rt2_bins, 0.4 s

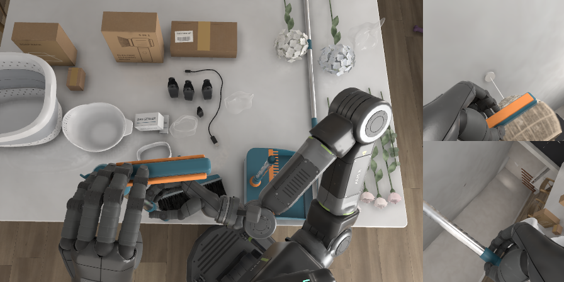R 330 42 1454, 36 93 7, 93 -37 9, 15, tips 16 35 123, 21 65 125, 4 65 124, -12 62 121, -27 62 109. L 308 21 1776, 58 -81 -7, 4 12 -99, 21, tips 15 -27 125, 22 -63 125, 3 -62 125, -12 -64 121, -27 -60 109. Camera 202 10 2171, 19 -20 -96, -70 -72 1

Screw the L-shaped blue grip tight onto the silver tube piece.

0 128 127 128 128 128 128 255 128 128 128 128 128 128 128 128 128 128 128 128 128 128 128 123 135 128 127 128 68 240 128 128 128 128 128 128 128 128 128 128 128 128 128 128 128
